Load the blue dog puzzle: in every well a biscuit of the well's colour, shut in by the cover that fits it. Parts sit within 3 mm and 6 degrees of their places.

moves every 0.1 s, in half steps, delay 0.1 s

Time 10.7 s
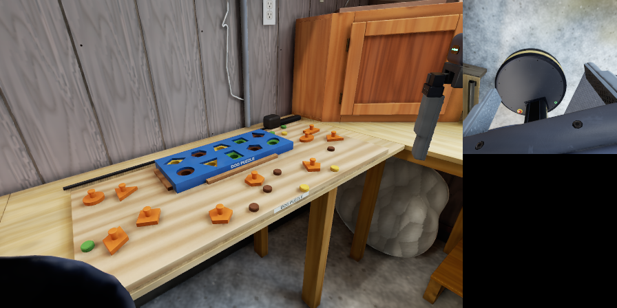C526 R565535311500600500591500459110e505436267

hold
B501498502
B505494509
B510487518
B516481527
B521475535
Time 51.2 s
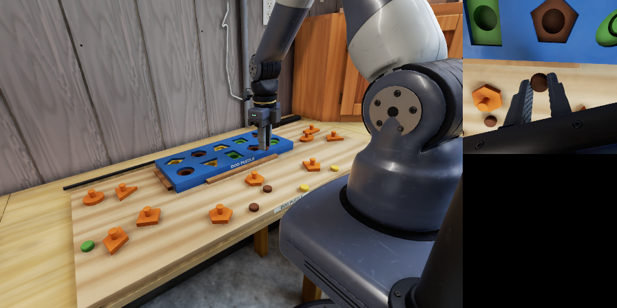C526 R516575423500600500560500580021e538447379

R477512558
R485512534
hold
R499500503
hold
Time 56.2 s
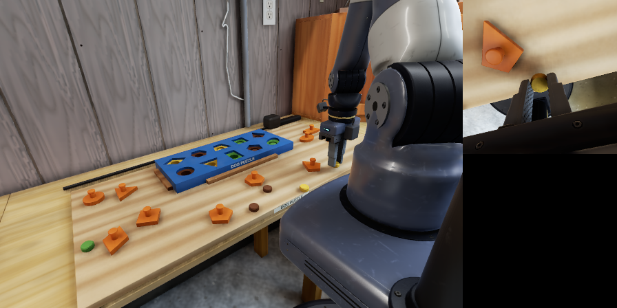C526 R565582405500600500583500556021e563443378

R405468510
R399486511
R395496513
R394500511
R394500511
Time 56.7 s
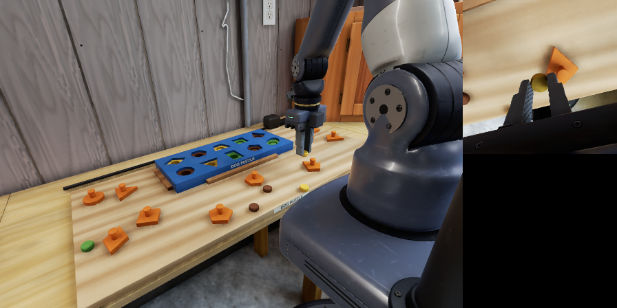C526 R540575408501600500583500556021e550441371

R392500510
R396500510
R395502513
R395502513
R396500510
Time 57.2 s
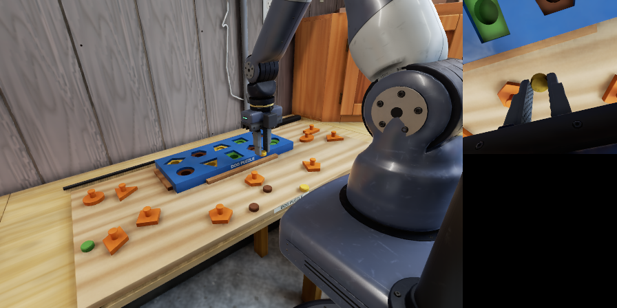C526 R511575411501600500583500556021e535445373

R398500509
R394500511
R395500513
R395500513
R399500511
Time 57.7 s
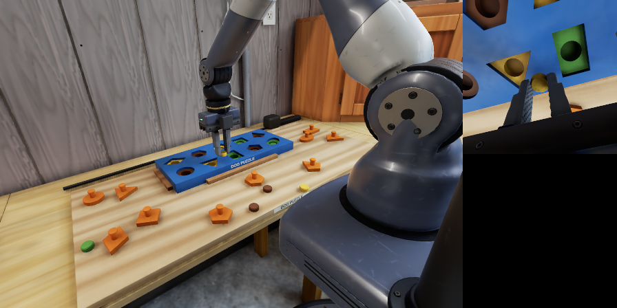C526 R482575415501600500583500556021e520452375

R396500510
R398502509
R401504510
R422508509
R450510506
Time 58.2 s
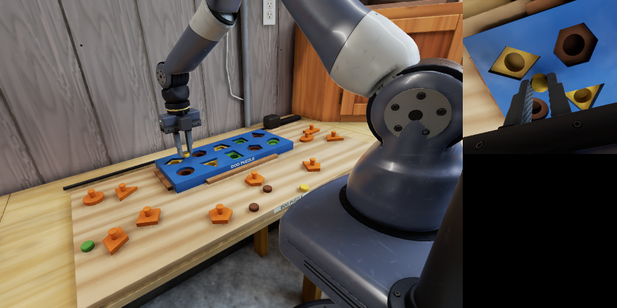C526 R453576418501600500583500556021e505465377

R475506503501498502500
hold
hold
hold
hold
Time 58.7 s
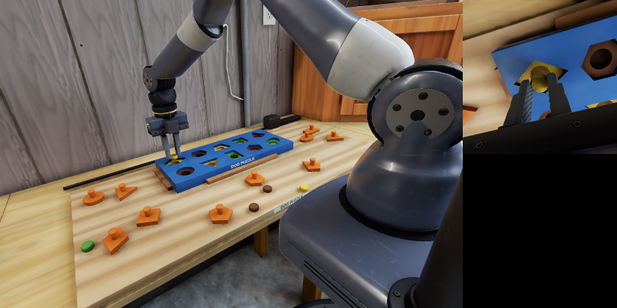C526 R446578419500600500582500557021e501469378

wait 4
R504506500
R504516500
R504522498
R502520499
R502512499
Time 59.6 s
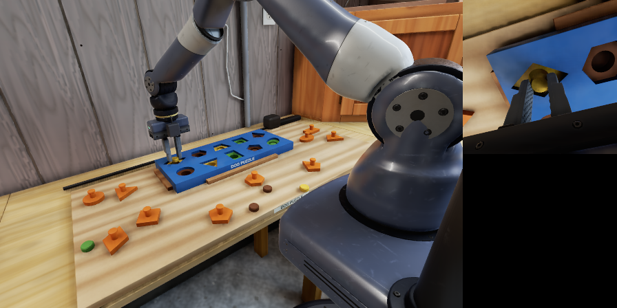C526 R446581419500600500582500557021e501471379

R502506499500500500505
hold
hold
hold
hold
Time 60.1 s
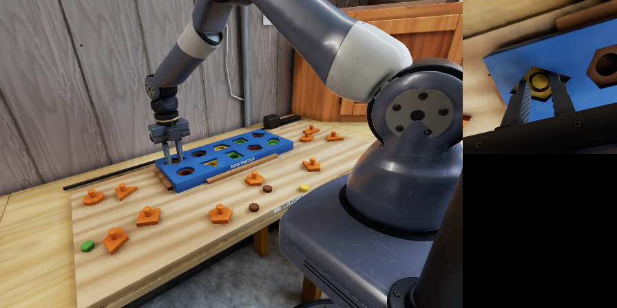C526 R446583419500600500582500557026e500472379

R505478497
R514460489
R544466461500498500500
R570486438500496500500
R581496428500494500500
R582498425500492500507
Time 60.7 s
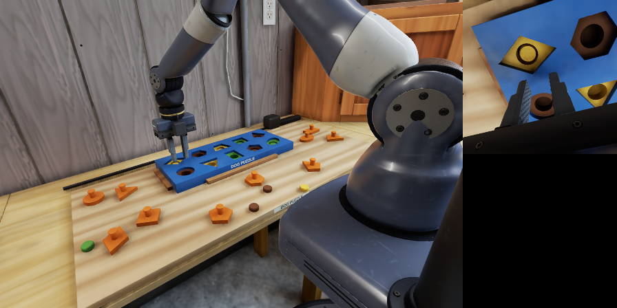C526 R455577411500600500582500558026e506462374

R583498424500492500500
R582498425500494500500
R583498424500494500500
R582500427499494498500
R582500427497494499500
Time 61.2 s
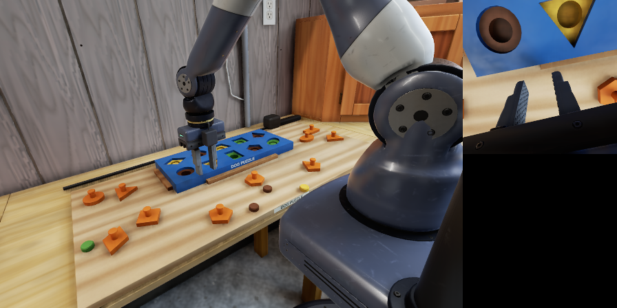C526 R477577390500600501577500563033e517449363

R582500425498494501500
R582502425500494500500
R579506429499494498500
R563510445499494498500
R543512464500496500500
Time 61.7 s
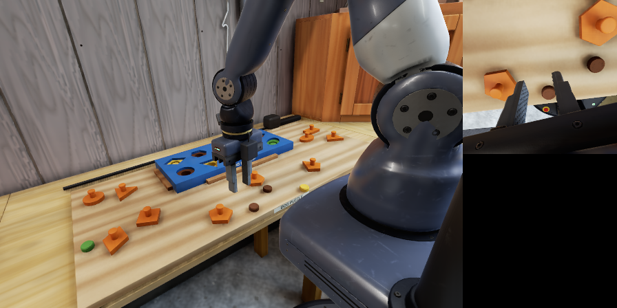C526 R499578370500600500574500568033e527441354

R524508480
hold
hold
hold
hold
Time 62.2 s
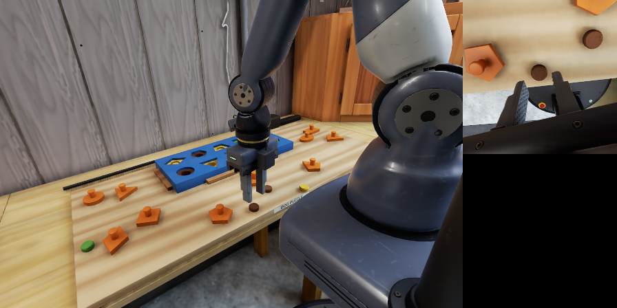C526 R504580364500600500572500569033e527440352

hold
R498502501
hold
hold
hold
R503520501
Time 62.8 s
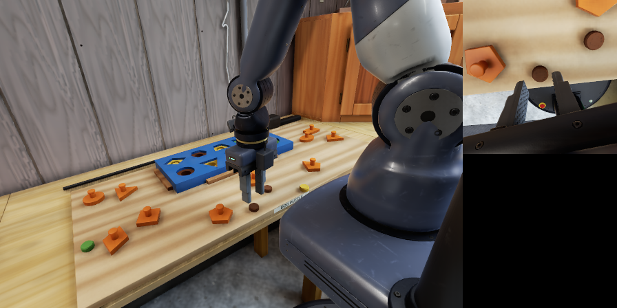C526 R504580364500600500572500569033e527441352

R502538499
R502534499
R500520500
hold
R503502501
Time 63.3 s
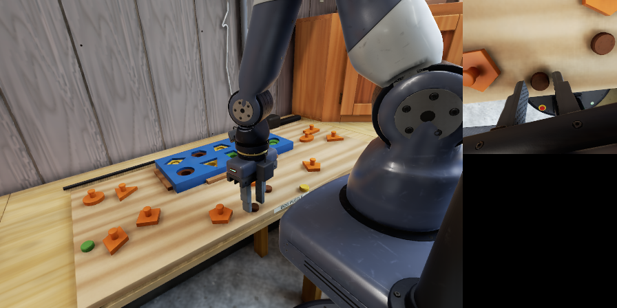C526 R504587364500600500572500569033e519445356

R503500501
R502500499500500500486
hold
hold
hold
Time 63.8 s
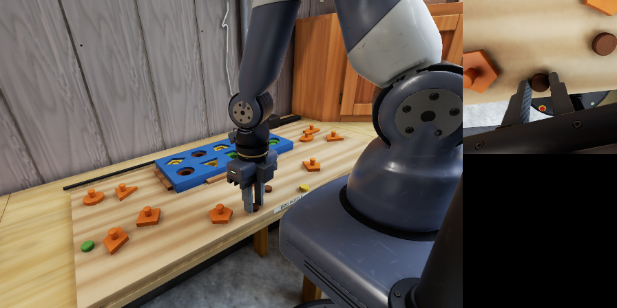C526 R504587364500600500572500569022e518446356

R501486502
R499466503
R485452514
R458448533
R436458551
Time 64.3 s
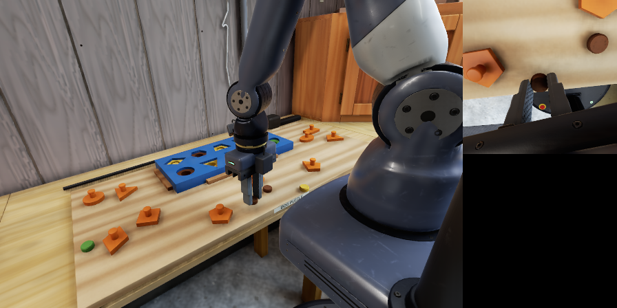C526 R502581365500600500572500569021e525442353

R427476560
R425492561
R423498561500498500500
R420500565
R420500565
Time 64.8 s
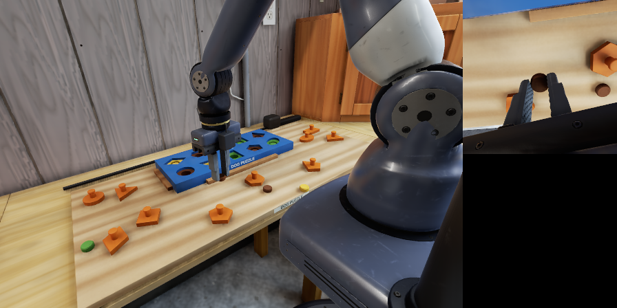C526 R483575381500600500572500569021e521445358

R421500562
R423504561
R433508554
R451510541
R472508525
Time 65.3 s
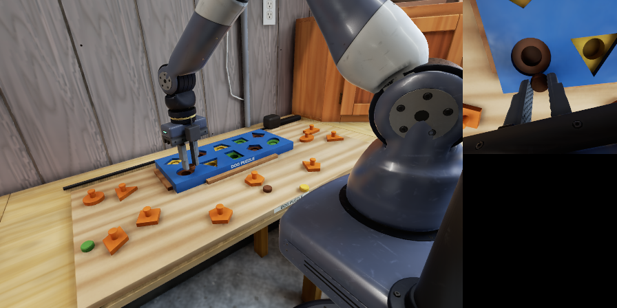C526 R462576399501600500572500570021e510455367

R489504510
hold
hold
hold
hold
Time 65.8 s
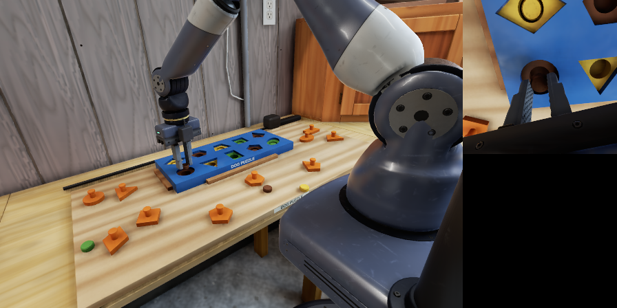C526 R458578402500600500572500570021e507458369

hold
R504496498
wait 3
R502508499
R502518499
R502522499
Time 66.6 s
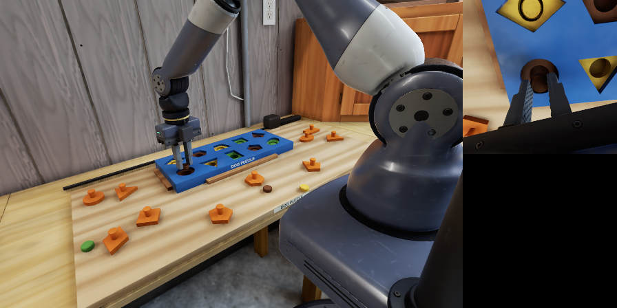C526 R458578402500600500572500570021e507458369

R502520499
R502514499
R501506502500500500505
R503502501
hold
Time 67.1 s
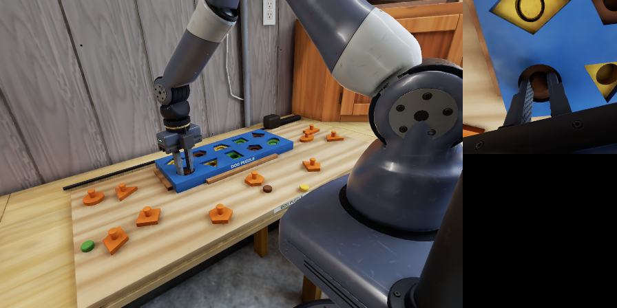C526 R458583402500600500572500570022e505461370

hold
R502498499
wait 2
R501478497
R495460489
R477468458501494502500
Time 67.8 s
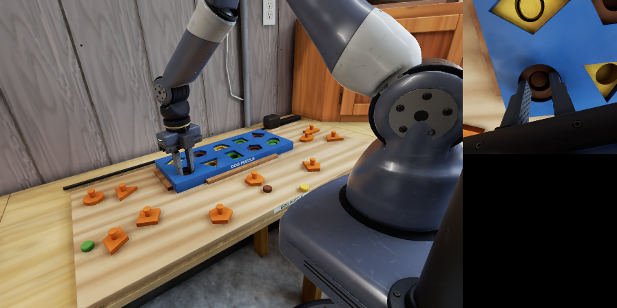C526 R458581401501600500572500570026e505460370

R459488429500488500500
R449496413500486500500
R449498412498486501507
R450498411498486501500
R449498413500488500500
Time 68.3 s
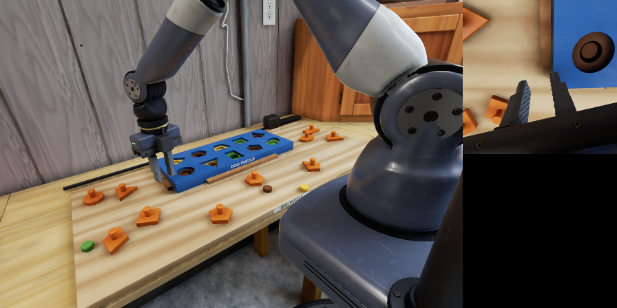C526 R447577383500600500565500576032e502458359

R449498412500486500500
R449498413498486501500
R452500414498486501500
R449500413498486501500
R450502415500486500500
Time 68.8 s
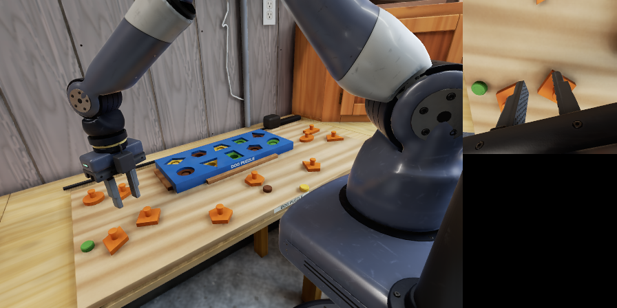C526 R432577359500600500554500584033e494462347

R454504418501488502500
R463508433499490503500
R475510457498490501500
R488508479
hold
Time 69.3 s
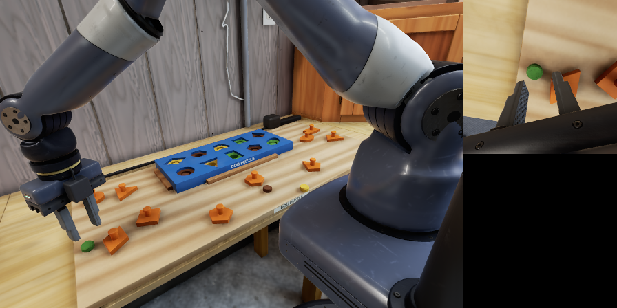C526 R420579340500600500544500590033e487469337

hold
hold
hold
hold
R501520502
R499538503
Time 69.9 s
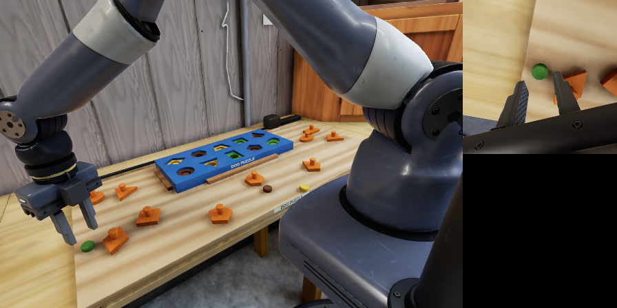C526 R419580340500600500544500590033e487470337

R501534502
R501520502
R502508499
R502502499
hold
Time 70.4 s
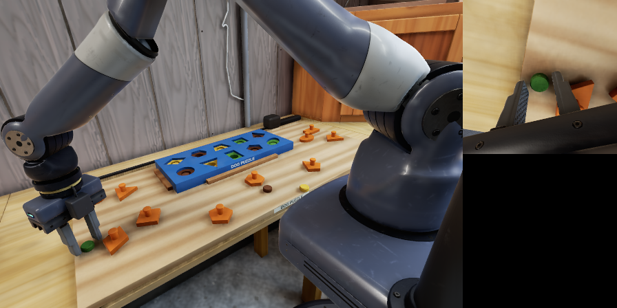C526 R419587340500600500544500590033e484474337

R503498501500500500486
hold
hold
hold
R502494499
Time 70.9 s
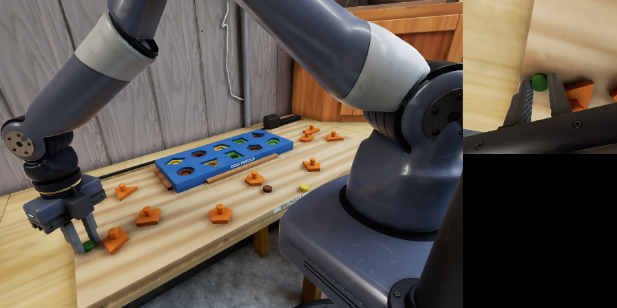C526 R419587340500600500544500590021e484474337

R503474501
R508452507500498500500
R526442532500492500500
R549448556500484500500
R564466573500478500500
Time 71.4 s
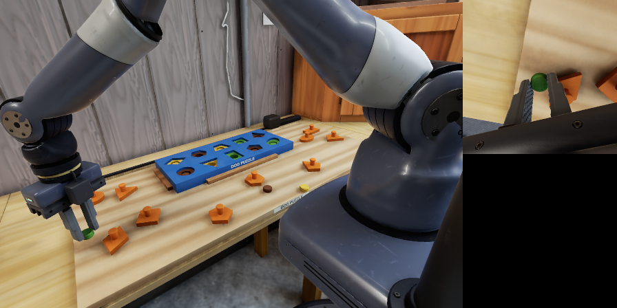C526 R421579343500600500541500591021e488468339

R570488582500478500500
R571498583500480500500
R571498583500480500500
R571498583502480499500
R574500584502478499500
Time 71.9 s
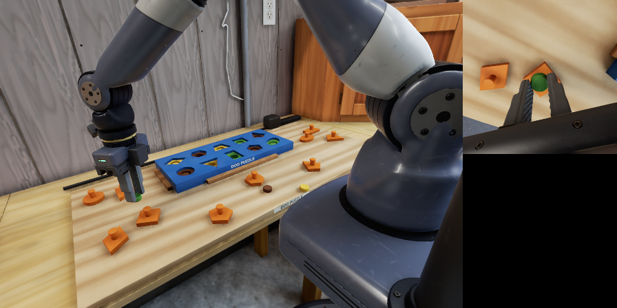C526 R440575364500600499522501597021e500457350

R574500584500478500500
R572498585500480500500
R571498583502480499500
R571498583503478501500
R574498584500478500500
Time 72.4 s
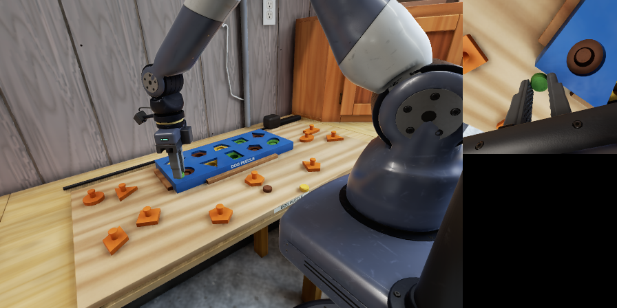C526 R460575387500600500503500600021e510453361

R574498584500478500500
R571500583502480499500
R572502585502480499500
R571504583500478500500
R569504580500480500500
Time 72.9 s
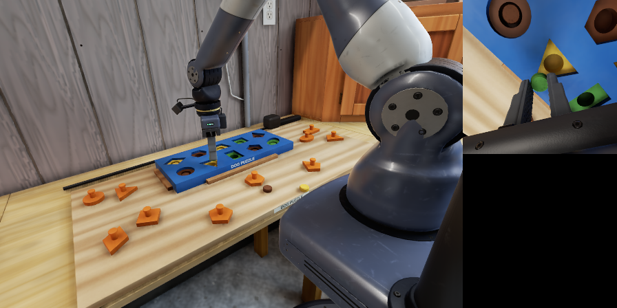C526 R480575410500600500482500598021e520451373

R554508561502484499500
R536510543502486499500
R519508522
hold
hold
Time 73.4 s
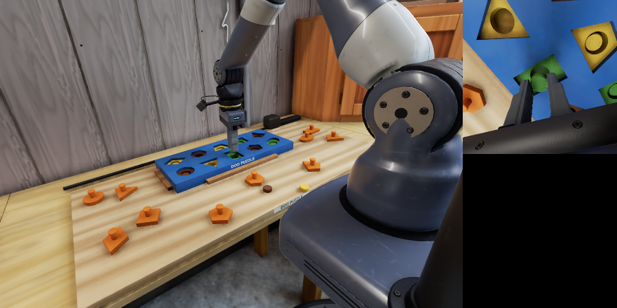C526 R493577425500600499469501595021e525454382

hold
hold
hold
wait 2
R502508499
R502518499
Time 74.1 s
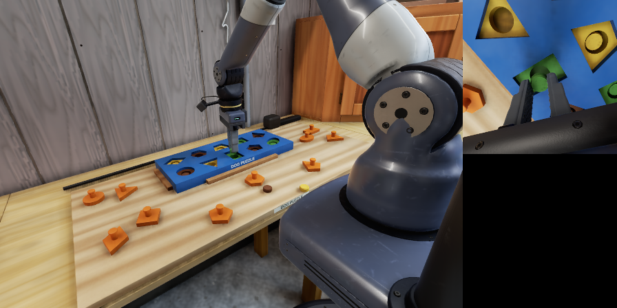C526 R493578425500600500469500595021e525454382

R502522499
R502520499
R502514499
R502506499500500500507
R500502500
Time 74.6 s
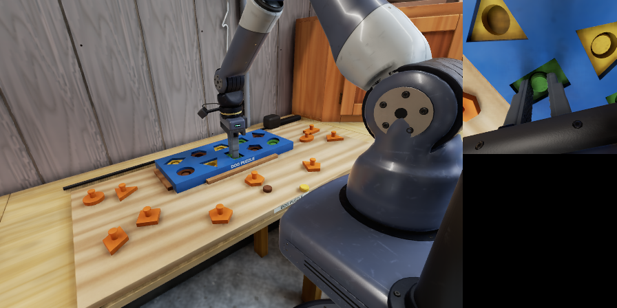C526 R493583425500600500469500595021e523456384

hold
hold
hold
hold
R505478496
R513462489501502502500
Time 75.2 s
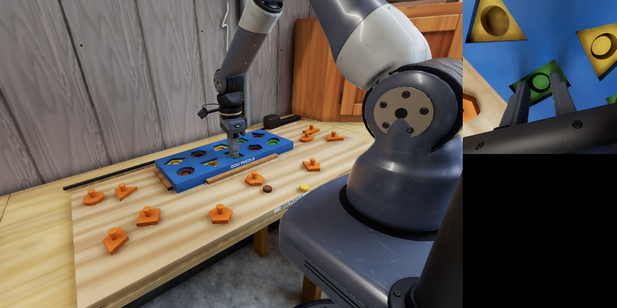C526 R493583425500600500469501595028e523457384

R537468467501514502500
R563486441500528500500
R575496430500536500500
R577498430500538500505
R577498430499536498500
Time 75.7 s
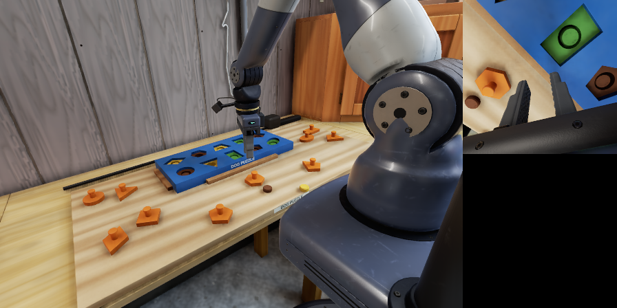C526 R506577412499600500490500599028e531448376

R576498428499536498500
R576500428500536500500
R575502430500536500500
R575504430499536498500
R573506431497536499500
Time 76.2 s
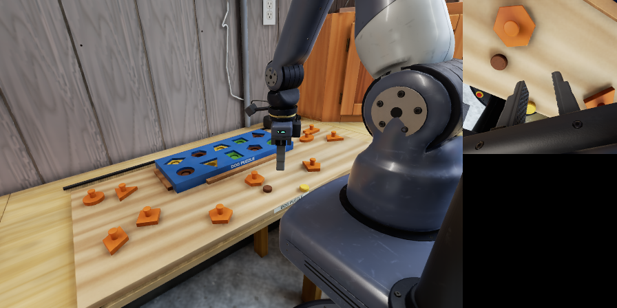C526 R527578392500600500524500597033e541440367

R556508446498530501500
R540512463500522500500
R520508482499512498500
R506502495
hold
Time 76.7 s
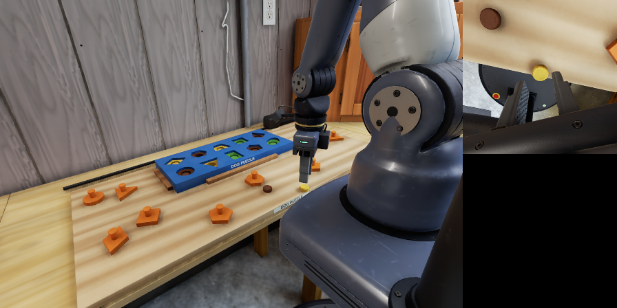C526 R538580381500600500544500590033e546438365

hold
hold
hold
R501502502
hold
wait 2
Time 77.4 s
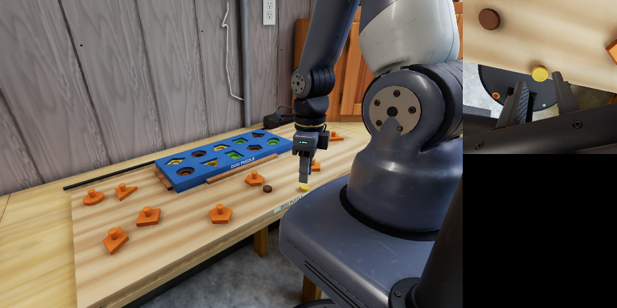C526 R538580382500600500544500590033e546439365

R502520499
R502538499
R500536500
R500522500
hold
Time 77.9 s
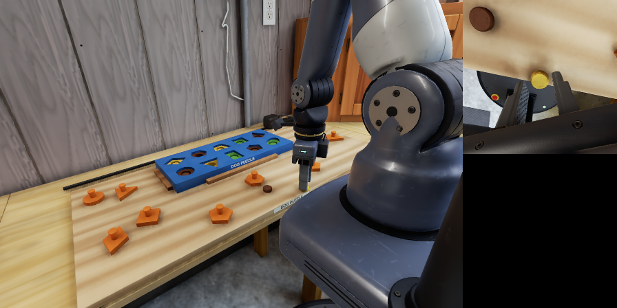C526 R538586382500600499544501590033e541443374

hold
hold
R502500499500500500487
hold
hold
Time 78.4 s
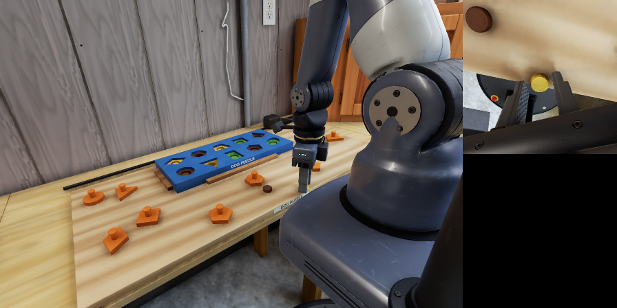C526 R538587382500600500544500590032e541444375

hold
R498488501
R498466501
R482450509
R453448523
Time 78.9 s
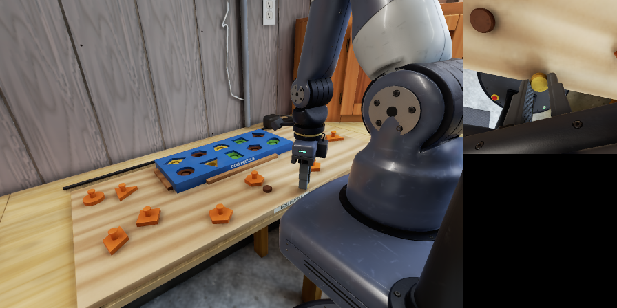C526 R537584382500600500544500590021e543441371

R429460537
R416476543
R413492544
R408498544501500502500
R408500544
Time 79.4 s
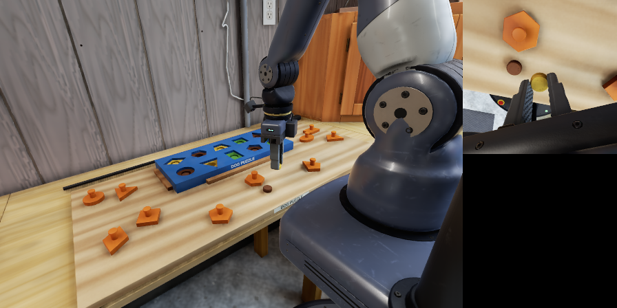C526 R519575391501600500544500590021e539439363

R413500544
R413500544
R411500545
R413502544
R413504544
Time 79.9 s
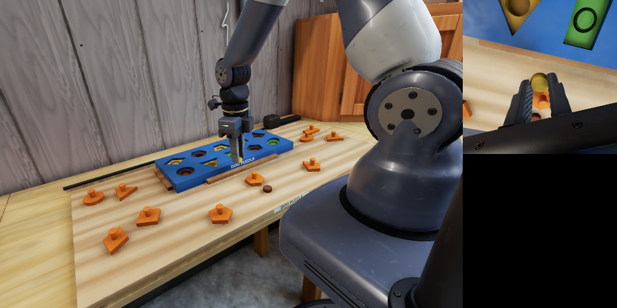C526 R494575404500600500544500590021e527446370

R423506537
R446510526
R468510517
R487504506
hold
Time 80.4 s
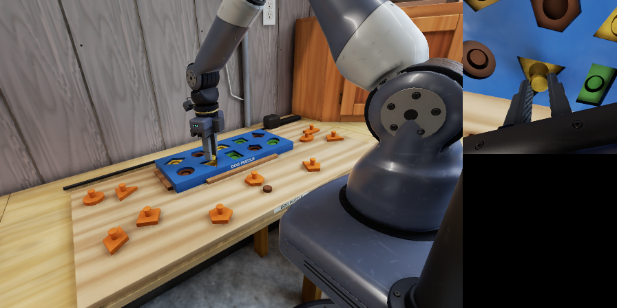C526 R476577413500600500544500590021e516455375

hold
hold
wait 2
R504498500
hold
hold
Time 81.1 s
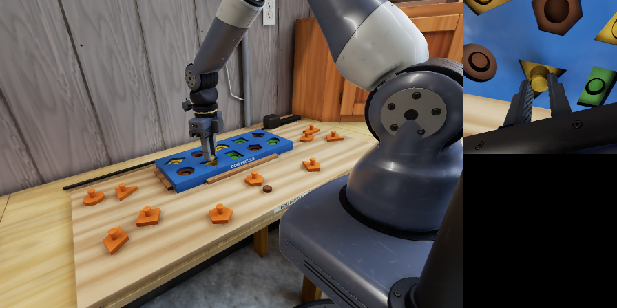C526 R475577413500600500544500590021e516455375

hold
R502508499
R502518499
R502518499
R502510499500500500507
R502504499
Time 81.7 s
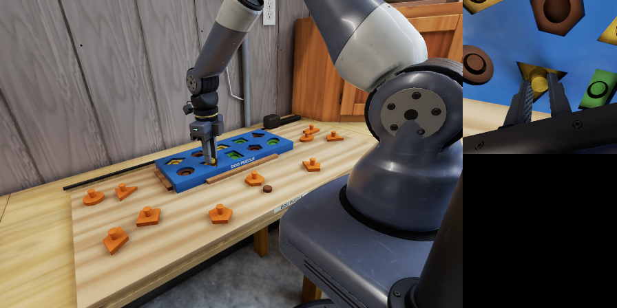C526 R476580413500600500544500590021e515456376

hold
hold
hold
hold
R504478498
R512462492
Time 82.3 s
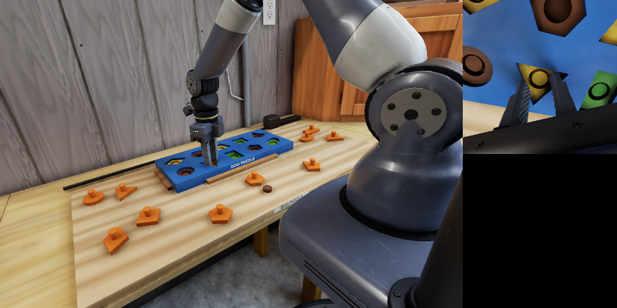C526 R476581413500600500544500590028e515457377

R539472470
R567492450
R581498439
R583498438500500500505
R581500439
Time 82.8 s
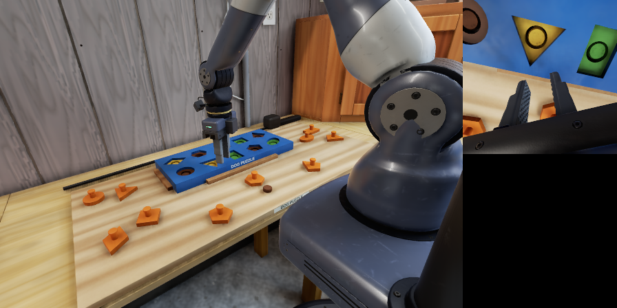C526 R488576404500600500544500590028e523448370

R580502439
R581504439
R577508443
R559514456
R539516470
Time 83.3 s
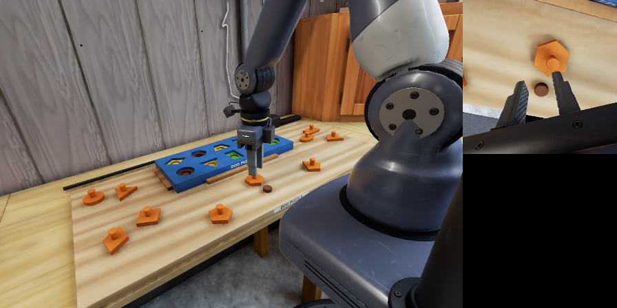C526 R509577387500600500544500590033e533441362

R522512485
hold
hold
hold
hold
hold
